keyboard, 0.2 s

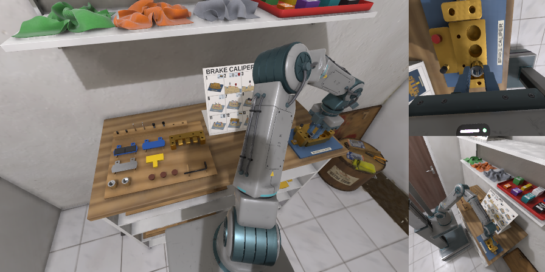R 465 535 488, 0 100 0, 26 0 -97, 24. Base. Head -15 49. Camera 610, 0 75 66, 100 0 0

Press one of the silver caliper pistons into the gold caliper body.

> f5 x23
